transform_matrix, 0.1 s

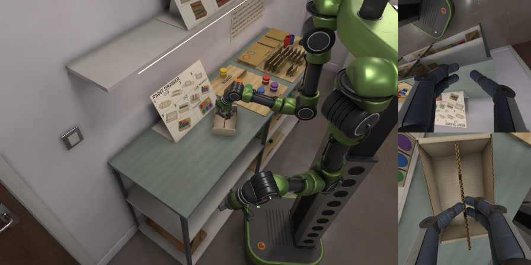R 416 -326 936, -12 -21 -97, -99 9 10, 0, tips 0 -9 144, 12 7 146, -12 7 146. L 395 301 1076, 15 -35 -92, 86 50 -5, 20, tips 0 19 145, 12 -18 147, -12 -18 147. Base. Camera 458 840 2062, 6 -67 -74, -100 -7 -2
right matrix: -0.065 -0.991 -0.121 0.416 -0.974 0.090 -0.207 -0.326 0.216 0.104 -0.971 0.936; gripper: 0.000; thumb: 0.000 -0.009 0.144; index: 0.012 0.007 0.146; middle: -0.012 0.007 0.146
left matrix: -0.481 0.865 0.147 0.395 0.792 0.500 -0.351 0.301 -0.377 -0.053 -0.925 1.076; gripper: 0.020; thumb: 0.000 0.019 0.145; index: 0.012 -0.018 0.147; middle: -0.012 -0.018 0.147
base: 0.000 0.000 0.000

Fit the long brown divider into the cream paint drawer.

right matrix: -0.066 -0.991 -0.120 0.416 -0.974 0.090 -0.209 -0.325 0.218 0.103 -0.971 0.919; thumb: 0.000 0.003 0.138; index: 0.012 -0.004 0.141; middle: -0.012 -0.003 0.141
left matrix: -0.481 0.865 0.146 0.395 0.792 0.500 -0.352 0.301 -0.377 -0.053 -0.925 1.076; thumb: 0.000 0.019 0.146; index: 0.012 -0.019 0.147; middle: -0.012 -0.018 0.146
base: 0.000 0.000 0.001
